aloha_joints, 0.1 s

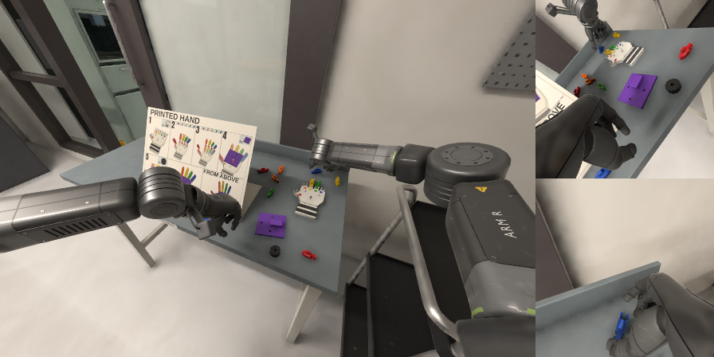R joints 108 40 -119 71 52 -64 141, 710 -400 45, 56 7 -83, 15 -99 2, 40, tips 15 9 124, 15 85 126, 6 44 74, -10 40 64, -21 39 59. L joints 101 34 -94 113 76 -53 27, 450 -1 58, 0 0 -100, -54 84 0, 5, tips 15 -32 125, 15 -61 126, 6 -44 74, -10 -40 66, -21 -40 60. Torso joints 213. Base. Head -14 32. Camera 143 -22 471, 76 -20 -62, -24 -97 3
[1.769, 0.592, -1.640, 1.977, 1.334, -0.929, 0.480, 0.05, 0.015, -0.032, 0.125, 0.015, -0.061, 0.126, 0.006, -0.044, 0.074, -0.010, -0.040, 0.066, -0.021, -0.040, 0.060, 1.879, 0.703, -2.085, 1.245, 0.907, -1.125, 2.452, 0.42, 0.015, 0.009, 0.124, 0.015, 0.085, 0.126, 0.006, 0.044, 0.074, -0.010, 0.040, 0.064, -0.021, 0.039, 0.059, 0.213, 0.000, 0.000, 0.000, -0.240, 0.551]

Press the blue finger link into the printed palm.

[1.779, 0.569, -1.630, 1.960, 1.347, -0.941, 0.484, 0.06, 0.016, -0.032, 0.125, 0.015, -0.062, 0.126, 0.006, -0.043, 0.074, -0.010, -0.040, 0.066, -0.021, -0.040, 0.060, 1.890, 0.720, -2.083, 1.254, 0.913, -1.100, 2.400, 0.42, 0.015, 0.009, 0.124, 0.015, 0.085, 0.126, 0.006, 0.044, 0.074, -0.010, 0.040, 0.066, -0.021, 0.040, 0.059, 0.213, 0.000, 0.000, 0.000, -0.240, 0.551]
